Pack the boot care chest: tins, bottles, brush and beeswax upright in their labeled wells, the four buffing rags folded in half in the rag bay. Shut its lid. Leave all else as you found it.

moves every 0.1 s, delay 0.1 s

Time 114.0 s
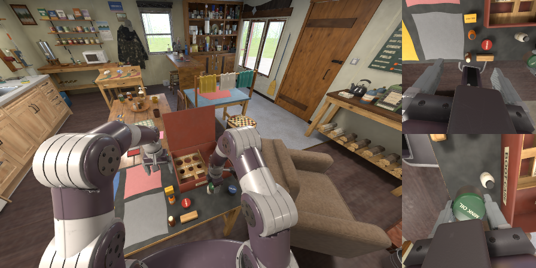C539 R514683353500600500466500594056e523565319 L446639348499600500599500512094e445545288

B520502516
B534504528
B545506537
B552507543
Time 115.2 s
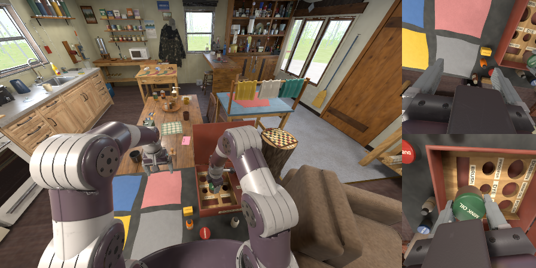C540 R515683351500600500466500594056e523564316 L446639346500600500599500512094e446545285

hold
hold
hold
hold
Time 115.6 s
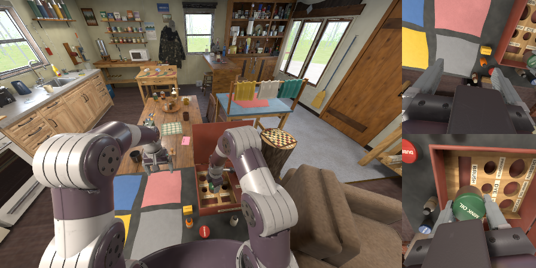C539 R514683353500600500466500594056e523565319 L445639348499600500599501512094e445545289

hold
hold
hold
R500499503500501500500
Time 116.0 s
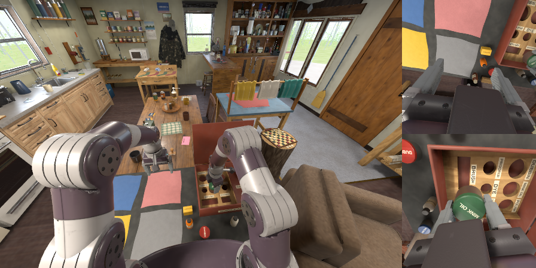C539 R514682353500600500466500594056e523565319 L446639348499600500599500512094e445545288

R501500508
R501500514500503500500
R502500520500504500500
R502501528501506500500
